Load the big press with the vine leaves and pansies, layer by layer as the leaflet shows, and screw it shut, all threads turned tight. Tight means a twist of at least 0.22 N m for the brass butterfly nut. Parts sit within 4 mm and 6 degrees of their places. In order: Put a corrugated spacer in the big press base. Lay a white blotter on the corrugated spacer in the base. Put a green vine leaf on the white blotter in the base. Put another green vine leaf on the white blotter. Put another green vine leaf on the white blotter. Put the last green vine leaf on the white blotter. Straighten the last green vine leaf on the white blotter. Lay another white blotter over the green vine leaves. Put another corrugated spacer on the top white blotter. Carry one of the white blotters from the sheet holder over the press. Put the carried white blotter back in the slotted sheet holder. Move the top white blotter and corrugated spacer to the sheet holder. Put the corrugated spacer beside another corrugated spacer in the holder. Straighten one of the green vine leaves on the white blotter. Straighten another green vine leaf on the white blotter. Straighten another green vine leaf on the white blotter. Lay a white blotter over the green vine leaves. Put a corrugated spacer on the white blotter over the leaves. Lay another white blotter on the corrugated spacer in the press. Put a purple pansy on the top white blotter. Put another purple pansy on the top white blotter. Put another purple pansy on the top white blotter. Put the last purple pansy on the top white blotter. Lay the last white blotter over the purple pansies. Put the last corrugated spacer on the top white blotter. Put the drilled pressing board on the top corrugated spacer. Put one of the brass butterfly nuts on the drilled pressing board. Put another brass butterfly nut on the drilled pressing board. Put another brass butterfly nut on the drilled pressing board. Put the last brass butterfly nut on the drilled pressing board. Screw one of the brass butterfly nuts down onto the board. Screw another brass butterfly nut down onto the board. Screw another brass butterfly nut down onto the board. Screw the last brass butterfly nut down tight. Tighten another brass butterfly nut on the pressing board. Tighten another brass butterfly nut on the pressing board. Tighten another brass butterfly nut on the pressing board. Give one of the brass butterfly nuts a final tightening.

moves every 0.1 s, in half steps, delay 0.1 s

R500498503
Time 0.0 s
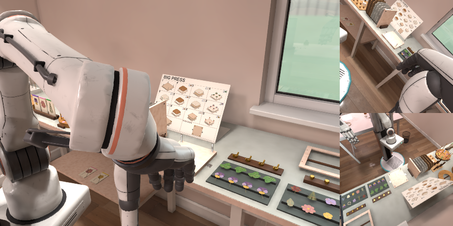C523 R488588344499600499526501596136t521485675i530648677m506649678r482650673l460647646e415516388

Ri499500500m500498500
Ri497500500m500473498r500485502l500497502
Ri494500500m501437479r501441491l502469509
Ri493500499m502422446r502416458l509424494
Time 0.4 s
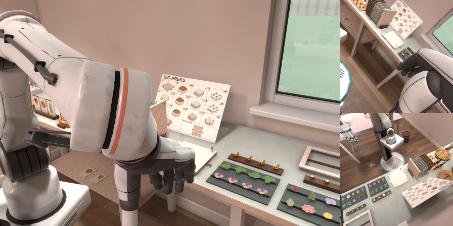C523 R488588344499600499526501596134t521485675i528648677m506632677r482640674l460645647e415516388

Rm503444439r503429424l511413454
Rm502477456r501467433l506445432
Rr501494465l502484451
Rm500498491l499503479
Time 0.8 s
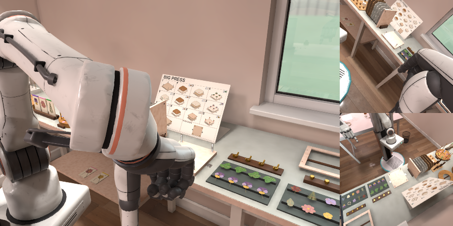C523 R488588344499600499526501596097t521484675i522643678m509562613r485557599l470553597e415516388

Ri499501500m500500494r501500497l501501494
R495500518499504501500t500506501i499496500m500500495r501500498l501501495
R493502539498510504500t500511501i500490500
R491504572498516510500t500513501i500488500
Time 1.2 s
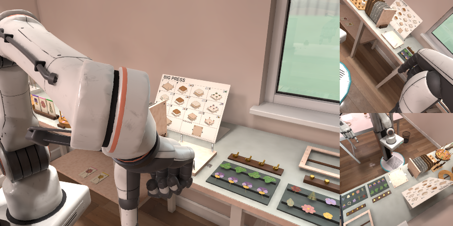C523 R487588346498600499529501596092t521488676i521640678m509562606r486557594l470555585e414516389

R490506597498522513500t500513500i500489500
R486506617495528513500t500513500i500488500
R482506624494532514500t500513500i500488500
R482508627493534512500t500513500i500489500
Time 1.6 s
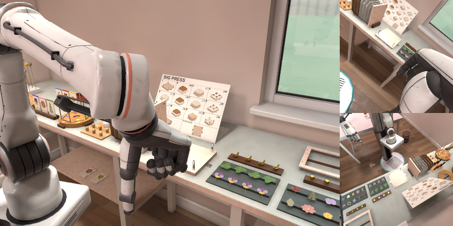C523 R485590364490599498542507590070t522503676i521627678m509562605r486557594l470556584e405511402

R485508627491534511500t500512500i500488500
R483508623491534508500t500511500i500488500
R484508617493534507500t500510500i500488500
R484508608493532504500t500510500i500488500
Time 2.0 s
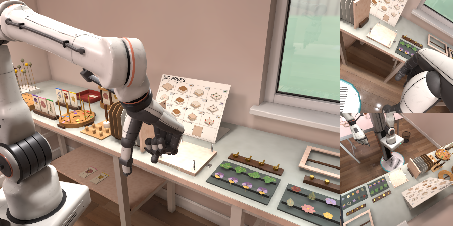C523 R481592393478597494565519574044t522520677i521609678m509562605r486557594l470556584e388510416

R487506606491530503500t500509500i500487500
R487506597491528503500t500510500i500487500
R487506592492526500500t500510500i500487500
R487506586493526498500t500510500i501488500
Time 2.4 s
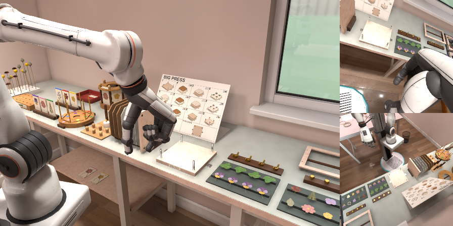C523 R477593415473596492579527556025t522531677i522594678m509562605r486557594l470556584e372512418

R489502568494522497500t499510500i500493500
R495500535t500511500i500496500
Rt500503500i500498499
R501500499t500504498i501492497m500500499r500501499l500500499
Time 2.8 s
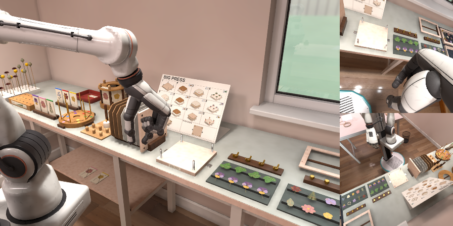C523 R475594427473596491585528544010t521542677i522585679m509562605r486557594l470556584e363515413

Rt500502500i500500499m500500501r500501500l501500500
Rt500504500i500502501m500500501
Rt500502501i499504502m500500501r500500501l500500501
R501500501t500503499i500498500m500500499
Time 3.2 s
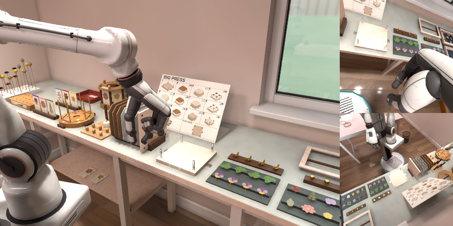C523 R476594427474596492585527545004t522547676i523583678m509562606r486558594l470556584e363515413

R517498512500504500500t500501500i499500500
R537496525500510503500t500501500i500501500
R562494543500516503500
R583492556499522501500
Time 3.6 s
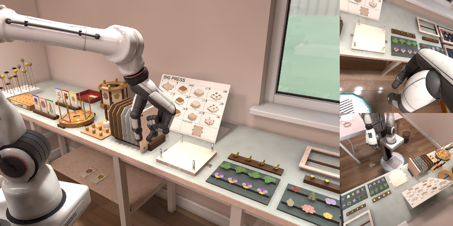C523 R479594430473596493586528542003t522548676i522583678m509562605r486557594l469556585e367513412

R590492572497526500500
R589492584496528498500
R568494601496530496500
R539498612496532496500
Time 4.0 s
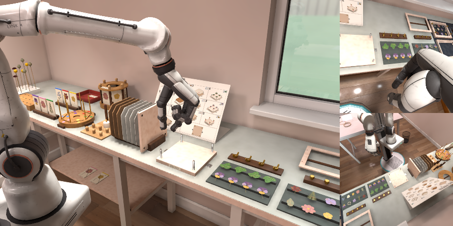C523 R500592447470595496593530522003t522549676i523584678m509562605r486557594l469556585e387510412

R499502616495530494500
R471506615495530491500
R448508612493530490500
R437510608495530491500
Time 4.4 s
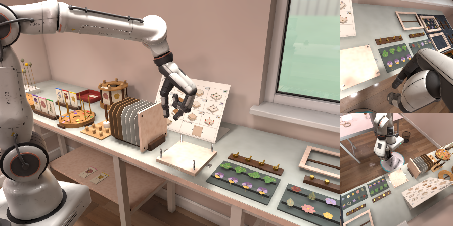C523 R499593473473596498596527499003t522549676i523584678m509562605r486557594l469556585e396510415

R431512608496530490500
R431512608495530489500
R430510610495530489500
R433510607496530490500
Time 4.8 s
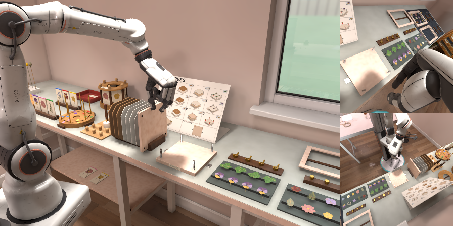C523 R484596497482598499595517476003t522549676i523584678m509562605r486557594l469556585e398510419

R431512608498530489500
R433512607498530489500
R433512604498528489500
R437512597500526489500
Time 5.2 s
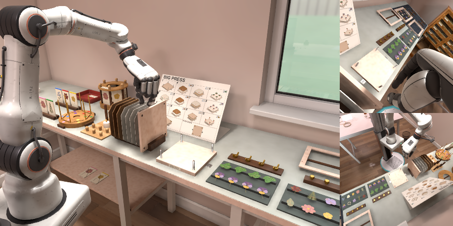C523 R471598517491600500590508457003t522549676i523584678m509562605r486557594l469556585e402513434

R451510576500520492500
R466506554500514494500
R482504528501508499500
hold
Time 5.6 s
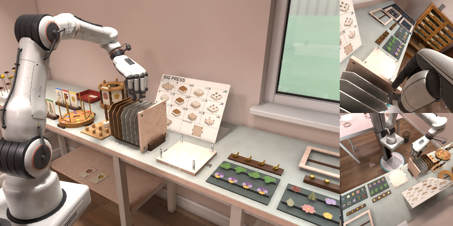C523 R459600536501600499582499443003t522549676i523584678m509562605r486557594l469556585e403519451

hold
hold
hold
hold
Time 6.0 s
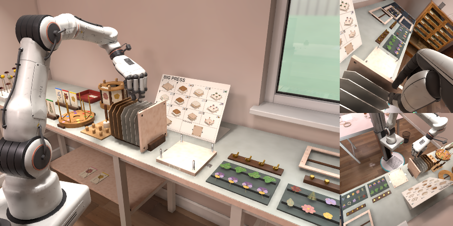C523 R459600536500600500582500442003t522549676i523584678m509562605r486557594l469556585e403519452

hold
R502496496
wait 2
R500498497
hold
B502502500
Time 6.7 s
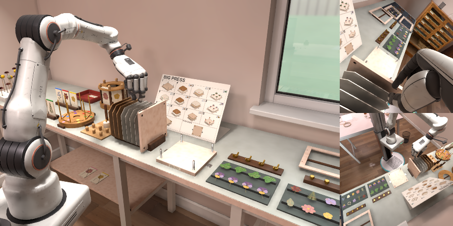C523 R459600536500600500582500442003t522549676i523584678m509562605r486557594l469556585e403519451

B510509500
B523519500
B533527499
B537530499
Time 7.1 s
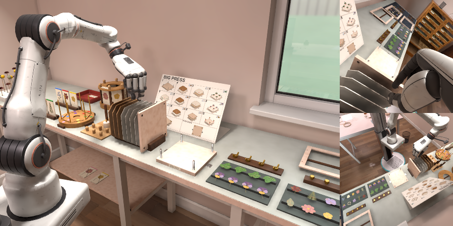C523 R457599540499600501582501442003t522549676i523584678m509562605r486557594l469556585e401519457

B535529500
B527523500
B515512500
hold
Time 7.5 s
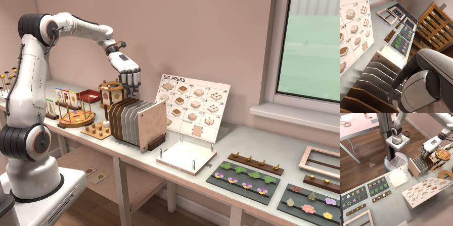C523 R450600557500600500581500442003t522549676i523584678m509562605r486557594l469556585e393519474

hold
hold
hold
hold
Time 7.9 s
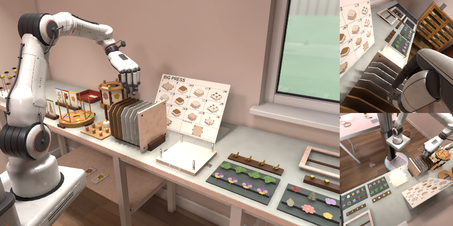C523 R449600559500600500581500442003t522549676i523584678m509562605r486557594l469556585e392519475

hold
hold
R494514500
R490530501
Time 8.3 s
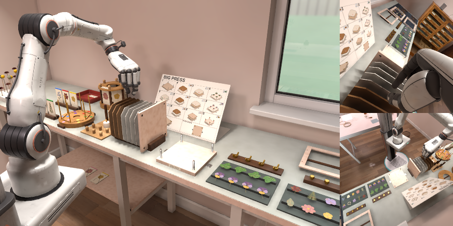C523 R449600560500600500581500442003t522549676i523584678m509562605r486557594l469556585e392519475

R489542502
R490542501
R493538498
R497534497
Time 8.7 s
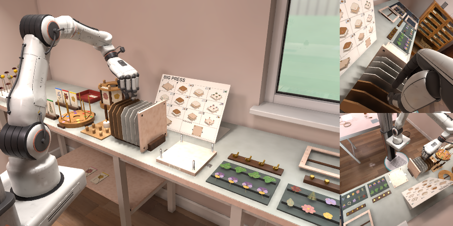C523 R447608561500600500581500442003t522549676i523584678m509562605r486557594l469556585e392520477

R500530497
R500526497
R500514497
R500504497
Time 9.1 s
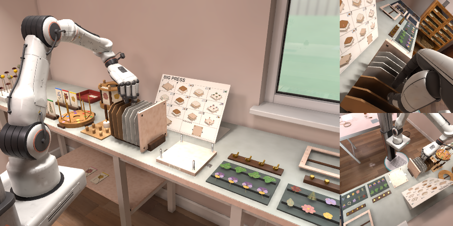C523 R446615561500600500582500442003t522549676i523584678m509562605r486557594l469556585e393521479

hold
hold
Rt499504500i500495500
hold
Rt500504500i501495500
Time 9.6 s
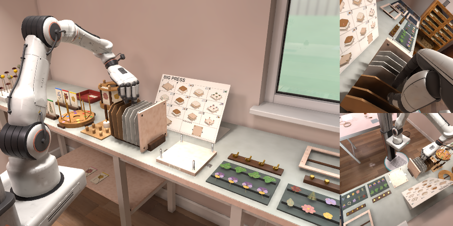C523 R446616560500600500581500442002t522549676i523583678m509562605r486557594l469556585e393521479

Rt500504500i500495500
Rt500504500i500495500
Rt500504500i500495500
R500486497t501502499i501497498
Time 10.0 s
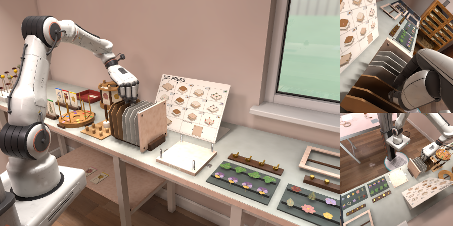C523 R447616560500600500581500442000t521554676i523578679m509562605r486557594l469556585e393521479

R500466497t501506498i501492497m500500498r500500497l501500498
R500444497t501511496i502488495m500500495r500500496l501501496
R501428499t501512496r500500496
R501410499t501512496i502488496m500500495r500500496l501501496
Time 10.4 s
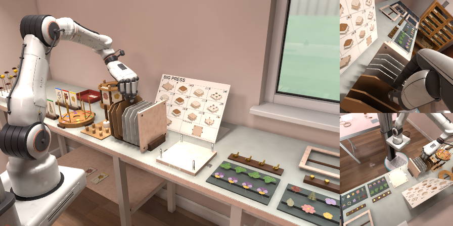C523 R447611560500600500582500442000t521555676i523576678m509562604r486557593l470556584e392520477

R501388499m500500496r500500496l501501497
R500372497m500500496r500500496l501501497
R500364500m500500496r499501496l500501497
R506368495501502501500m500500496r499501496l500500497
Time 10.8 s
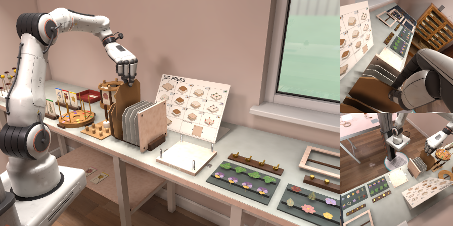C523 R447586560500600500581500442000t521555676i523575678m509562597r486557587l470557578e391519474

R515374483504504502500m500500496r499501496l500501497
R541406456514514503500m500500496r500501496l500501497
R577466422527528505500
R601510397535538508500m500501497r500502498l500501498
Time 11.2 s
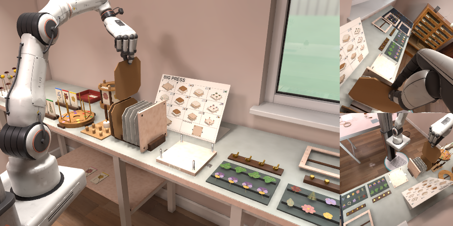C523 R451561557499600506578504438000t521555676i523575678m509562592r486558582l469559574e393518472

R607526389539540510500
R604526392538540508500
R602528393537540507500m500501499r499502499
R602528393537540507500
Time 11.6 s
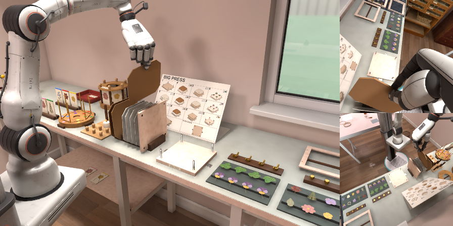C523 R473564536497594534557529423000t521555676i523575678m509563589r486560580l469560573e393512453

R602528393537540507500
R595536394539544507500
R585552395542548507500
R560570403544550508500
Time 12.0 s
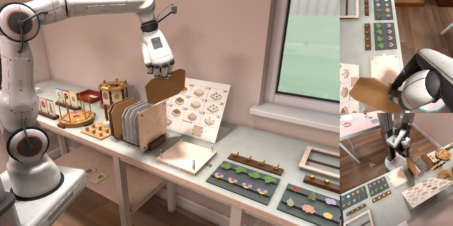C523 R496571515504580559531555423000t521555676i523575678m509564589r485561580l469560572e392511444

R527590417546552509500
R501610431549554509500
R481618444548554510500
R470618454545550510500
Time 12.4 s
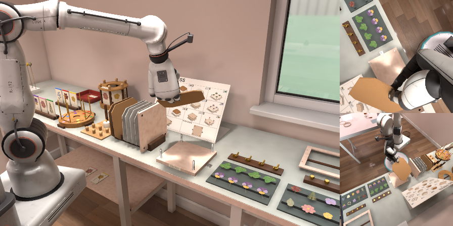C523 R505588498525556579500582442000t521555676i523575678m509564589r485561580l469560572e386510438

R469616458542546510500
R474610467534540510500
R480614472527532508500
R485618481517520506500
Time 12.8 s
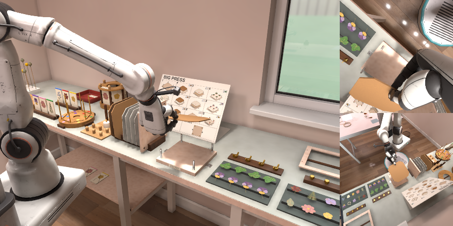C523 R501611490549533581479594475000t521555676i523575678m509564589r485561580l469560572e382510437

R492614488507510504500
R496598496501504501500
R497574497
R497546500
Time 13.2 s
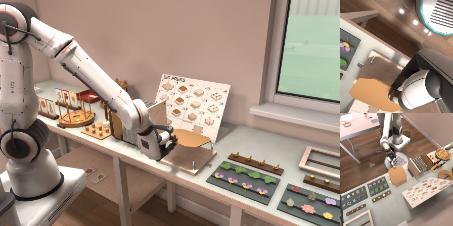C523 R500634487555526579475596486000t521555676i523575678m509564589r485561580l469560572e396511438

R497520500
R497506500
hold
hold
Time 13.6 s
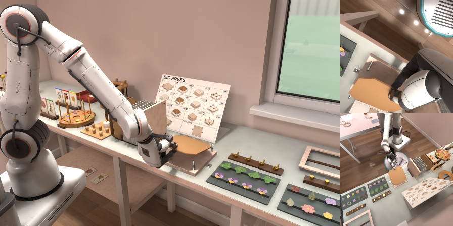C523 R500640487556527579475596485000t521555676i523575678m509564589r485561580l469560572e401512438

hold
hold
R497500503
hold
hold
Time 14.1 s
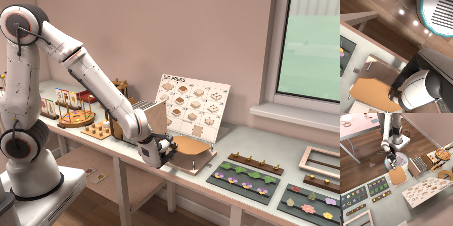C523 R500640487555527579474595485000t521555676i523575678m509564589r485561580l469560572e401512438

hold
R510510507494496503500
R519522512489494505500t503511497
R517528512490494504500
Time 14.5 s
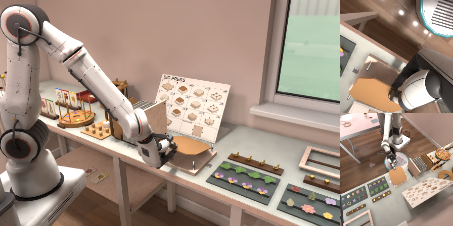C523 R500641487555528579474595484000t521555676i523575678m509564589r485561580l469560572e403512439

R507526504
R500526500
R496526496
R495528494
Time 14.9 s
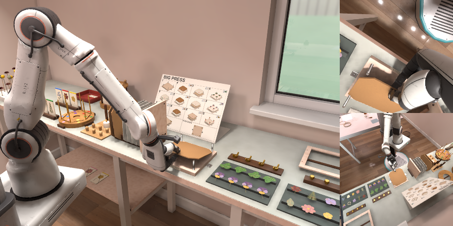C523 R503648489552533579473594478000t522555676i523575678m509564589r485561580l469560572e410514440

R495526494
R496518496
hold
hold
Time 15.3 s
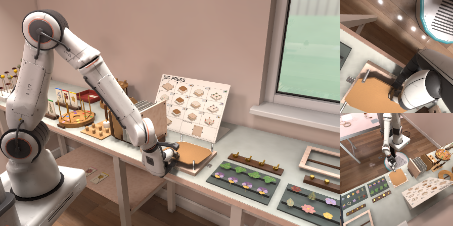C523 R502653488552533579473594478000t522556676i523575678m509564589r485561580l469560572e414516440

hold
R496498498t501506498i501494498
R495498494t501500500i500499500
R491500487t500499500i500501500
R484498480t500499500i500501500
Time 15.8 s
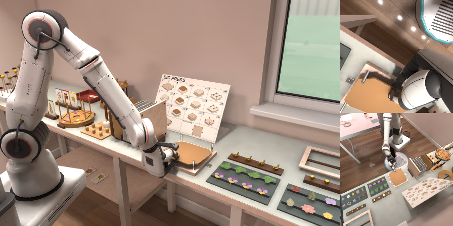C523 R502653488552533579473594478000t521555676i523576678m509564589r485561580l469560572e413516440

R481494477500498500500t500499500i500502500
R482488478500494500500t500498500i499503500
R489472488500480500500t500495500i499508500m500498506r500497504l501497503
R497452500500468500500t500496500i499507500m500499506r501496505l500498504
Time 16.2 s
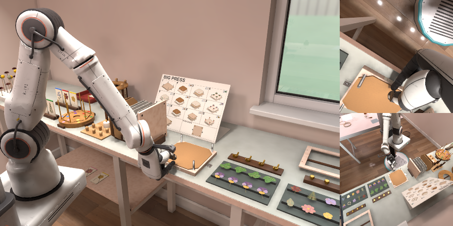C523 R498652483550533580473594478000t521553677i523578679m509564589r485561580l469560572e411514438

R504432507500454500500m500498511r500497509l501497508
R505418514499444501500m500500506r500500506l501499505
R504404521493434504500m500501505r500500504
R499394534487428504500m500500503r500500503l501500502
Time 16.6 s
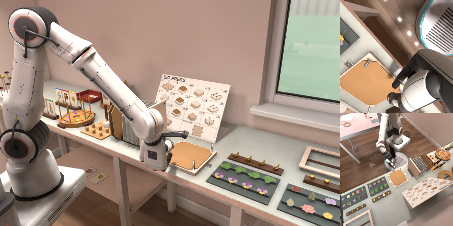C523 R497639484523534591481593470003t521549677i522585679m509562599r486557588l469556580e408514437

R491388555480424502500m500500503r500500503l500500502
R481392576474422502500m500500503r500500503l500500502
R473400594469426499500m500500503r500500503l500500503
R464408608463430493500
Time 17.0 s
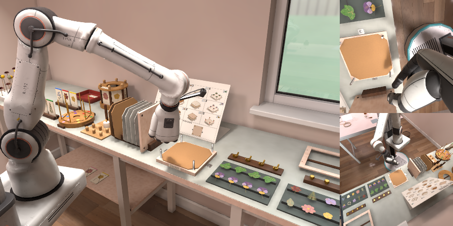C523 R492617494474549583500586450003t521549677i522585679m509562603r486558591l469556582e409514441

R454420615462436486500
R448436614461444482500l501499501
R441454613463452475500
R436470613466458469500
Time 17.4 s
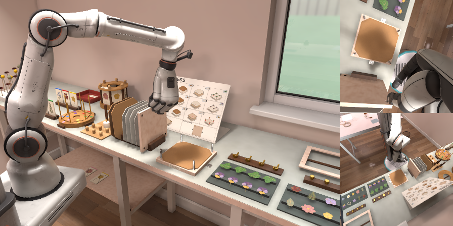C523 R482601515449573546535566434003t521549677i522585679m509562605r486557594l469556585e410516453

R429486608469466464500
R424498607472470458500
R422508601476474454500
R423514594483480453500
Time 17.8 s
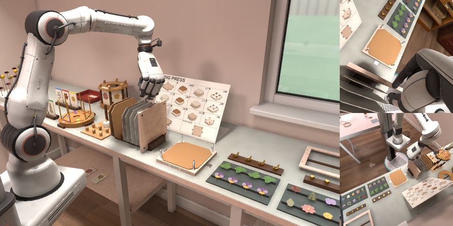C523 R468598537464593512567534434003t521549677i522585679m509562605r486557594l470555585e403517464

R428514584490484454500
R447510561497490465500
R465506538499494476500
R485504517
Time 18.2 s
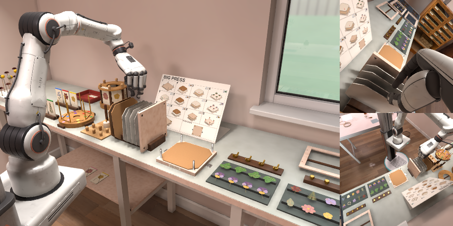C523 R456601553493600500580506441003t521549677i522585679m509562605r486557594l470555585e394518472

hold
hold
hold
hold
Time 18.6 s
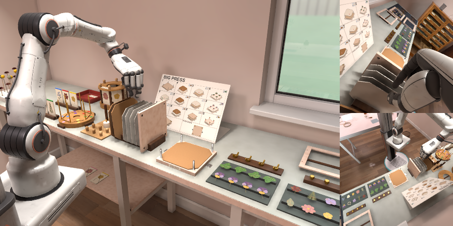C523 R453602556500600500581500442003t521549677i522585679m509562605r486557594l470555585e393519474

R500498497
R500498494
hold
hold
